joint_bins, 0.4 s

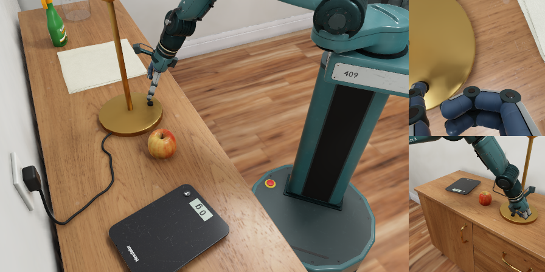R joints 49 44 67 77 -142 -11 -156, 155 -600 854, 10 -46 -88, -90 -43 12, 31, tips 0 -64 122, 10 -18 82, -10 -18 82. Torso joints 741. Camera 937 -134 1492, -67 -25 -70, -34 94 0

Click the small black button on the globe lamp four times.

126 130 137 120 134 129 121 74 128 128 128 128 128 128 128 128 128 128
